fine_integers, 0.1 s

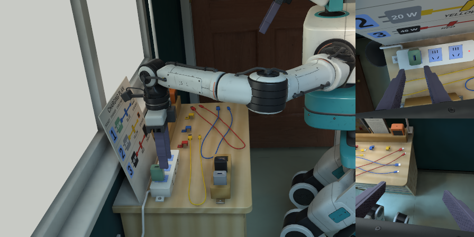R 327 -250 278, 46 23 -85, 19 -97 -17, 128. L 476 465 98, 0 0 -100, 22 -97 0, 42. Camera 34 1361 709, 36 -82 -44, -93 -35 -10
32664,-24998,27758,-28322,-2060,-7341,12800,47606,46540,9849,-31184,-3531,46,4183

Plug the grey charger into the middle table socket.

32659,-24997,27751,-28323,-2053,-7346,12800,42516,46360,10202,-31196,-3534,77,4183
